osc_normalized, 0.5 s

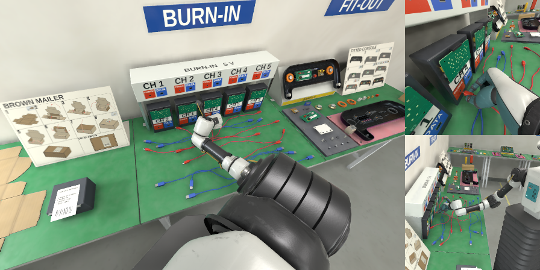R 448 -590 47, 61 -27 -74, -40 -92 1, 1, tips 16 36 125, 16 58 127, 6 45 63, -10 43 57, -22 41 52. Base. Head -49 49. Camera 53 -64 688, 42 -49 -76, -75 -66 2

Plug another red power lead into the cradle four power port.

[0.055, -0.028, 0.000, 0.001, 0.000, -0.069, 1.00, -0.003, 0.015, -0.007, 0.009, -0.019, -0.009, 0.000, 0.000, 0.000, 0.000, 0.000, 0.000, 0.000, 0.000, 0.000, -0.002, 0.000, -0.001, 0.000, 0.000]
